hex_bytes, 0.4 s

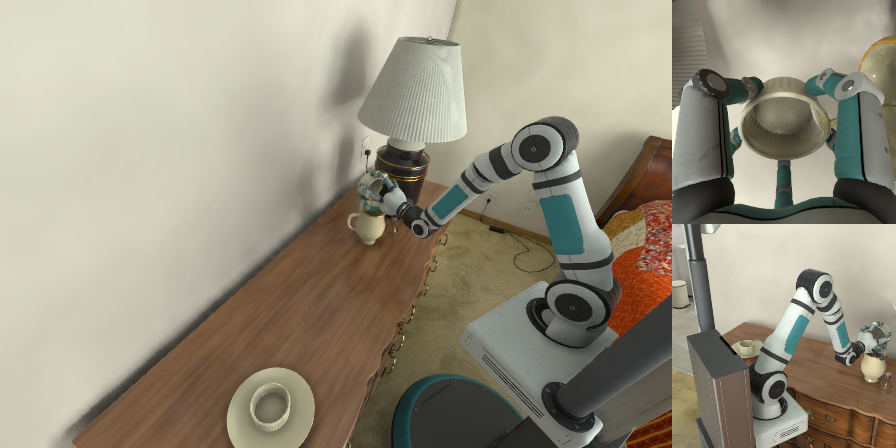R 168 561 953, -64 -8 76, -74 31 -60, 79, tips 0 -48 146, 45 -14 146, 28 39 146, -28 39 146, -46 -14 146. Camera 803, 4 62 79, 100 -7 0

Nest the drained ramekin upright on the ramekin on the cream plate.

7E67F67DF83974B7FC97F8007F880E80D80580080080080080080080080080F800
